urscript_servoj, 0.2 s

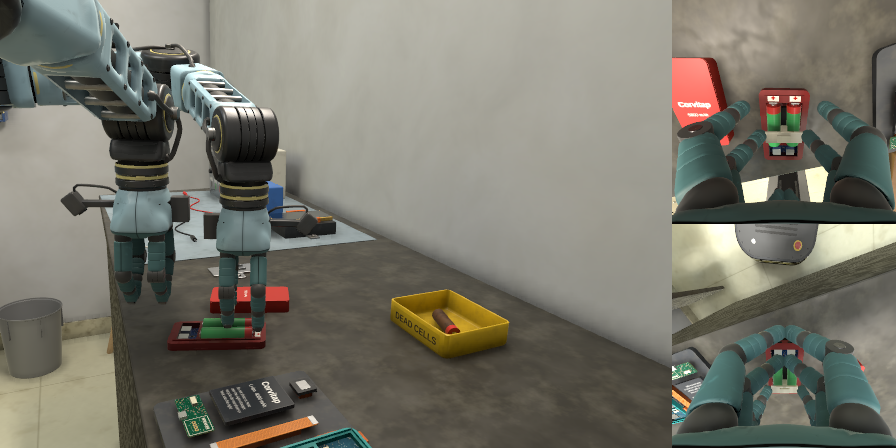R joints 107 3 -109 100 104 -70 -4, 364 63 932, 0 0 -100, -9 100 0, 0, tips 19 -6 130, 19 8 130, -19 7 130, -19 -7 130. L joints 95 26 -105 92 -86 77 -20, 483 74 911, 0 0 -100, 9 -100 0, 68, tips 19 42 131, 19 -43 131, -19 -28 132, -19 28 132. Torso joints 694. Base. Camera 561 -544 1178, 6 97 -24, 100 -5 5
servoj([1.8636, 0.0604, -1.9106, 1.7386, 1.8163, -1.2153, -0.0760]) # right
rq_move(255) # right
set_thumb([0.019, -0.006, 0.130]) # right
set_index([0.019, 0.008, 0.130]) # right
set_middle([-0.019, 0.007, 0.130]) # right
set_ring([-0.019, -0.007, 0.130]) # right
servoj([1.6637, 0.4458, -1.8348, 1.6009, -1.4951, 1.3475, -0.3483]) # left
rq_move(99) # left
set_thumb([0.019, 0.042, 0.131]) # left
set_index([0.019, -0.043, 0.131]) # left
set_middle([-0.019, -0.028, 0.132]) # left
set_ring([-0.019, 0.028, 0.132]) # left
set_torso([0.694])
set_base([0.000, 0.000, 0.0000])

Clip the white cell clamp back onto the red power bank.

set_thumb([0.019, -0.003, 0.129]) # right
set_index([0.019, 0.004, 0.129]) # right
set_middle([-0.019, 0.003, 0.129]) # right
set_ring([-0.019, -0.003, 0.129]) # right
servoj([1.6530, 0.4427, -1.8401, 1.5922, -1.5030, 1.3383, -0.3522]) # left
rq_move(100) # left
set_middle([-0.019, -0.022, 0.131]) # left
set_ring([-0.019, 0.022, 0.131]) # left
set_base([0.000, 0.000, -0.0001])
